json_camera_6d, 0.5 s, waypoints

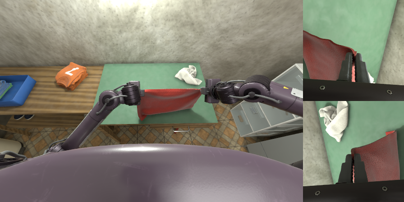R 285 -63 628, -2 -16 99, 2 99 16, 3. L -79 -50 631, -2 -13 99, -2 -99 -13, 5. Base. Head 0 60. Camera 759, 0 -50 -87
{"right": {"position": [0.285, -0.063, 0.628], "rotation": [1.000, -0.019, 0.013, 0.017, 0.986, 0.163], "gripper": 0.003}, "left": {"position": [-0.079, -0.050, 0.631], "rotation": [-1.000, 0.024, -0.012, -0.023, -0.991, -0.130], "gripper": 0.005}, "base": [0.000, 0.000, 0.000], "head": [-0.001, 1.048]}

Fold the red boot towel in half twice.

{"right": {"position": [0.290, -0.069, 0.592], "rotation": [1.000, -0.019, 0.013, 0.015, 0.973, 0.230], "gripper": 0.004}, "left": {"position": [-0.074, -0.056, 0.593], "rotation": [-1.000, 0.025, -0.011, -0.022, -0.978, -0.209], "gripper": 0.006}, "base": [0.000, 0.000, 0.000], "head": [0.000, 1.047]}
